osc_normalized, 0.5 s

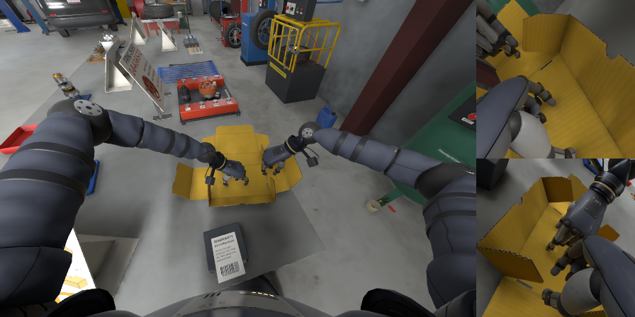R 508 -132 884, 0 0 -100, -5 100 0, 11, tips 15 29 124, 16 65 125, 6 43 71, -10 40 63, -22 40 57. L 497 8 817, 1 -1 -100, -5 100 -1, 45, tips 15 -5 124, 14 -87 125, 6 -44 73, -10 -41 64, -22 -39 58. Base. Head 0 49. Camera 124 0 1414, 66 0 -75, 0 -100 0

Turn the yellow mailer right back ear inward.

[0.489, -0.005, 0.203, 0.000, 0.000, 0.000, 0.76, 0.000, 0.000, 0.000, 0.000, 0.000, 0.000, 0.000, -0.001, 0.016, 0.000, 0.000, 0.013, 0.005, -0.001, 0.010, 0.000, 0.000, 0.000, 0.000, 0.000, 0.000, 0.06, 0.000, 0.000, 0.000, 0.000, 0.000, 0.000, 0.000, 0.000, 0.000, 0.000, 0.000, 0.000, 0.000, 0.000, 0.000, 0.000, 0.000, 0.000, 0.000, 0.000]
